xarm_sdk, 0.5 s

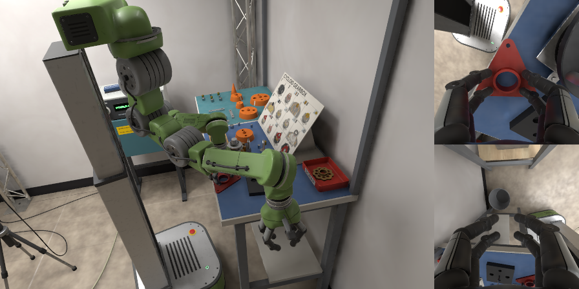R 286 -576 131, 10 -2 -99, -97 24 -10, 25, tips 18 -20 146, 18 21 147, -18 21 147, -18 -20 147. L 286 -148 26, 0 1 -100, 95 30 0, 50, tips 18 33 147, 18 -33 147, -18 -33 147, -18 33 147. Base. Camera 9 -951 759, 27 79 -56, 92 -38 -11
right.set_servo_cartesian([286.2, -575.8, 130.8, -174.3, 0.5, -103.9])
right.set_gripper_position(168)
right.move_thumb(18.3, -20.3, 146.4)
right.move_index(18.4, 20.7, 146.6)
right.move_middle(-18.4, 20.6, 146.6)
right.move_ring(-18.4, -20.4, 146.7)
left.set_servo_cartesian([286.2, -148.3, 25.9, -180.0, -0.3, 107.3])
left.set_gripper_position(335)
left.move_thumb(18.5, 32.9, 146.7)
left.move_index(18.4, -32.7, 146.6)
left.move_middle(-18.4, -32.6, 146.7)
left.move_ring(-18.4, 32.5, 146.8)
base.move(0.0, 0.0, 0.0)

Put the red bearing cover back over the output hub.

right.set_servo_cartesian([286.1, -575.6, 130.9, -174.3, 0.4, -103.9])
right.move_index(18.4, 20.6, 146.6)
right.move_ring(-18.4, -20.4, 146.5)
left.set_servo_cartesian([285.9, -148.3, 21.7, -180.0, -0.1, 107.3])
left.set_gripper_position(292)
left.move_thumb(18.5, 28.9, 146.7)
left.move_index(18.4, -28.7, 146.6)
left.move_middle(-18.4, -28.6, 146.7)
left.move_ring(-18.4, 28.5, 146.8)
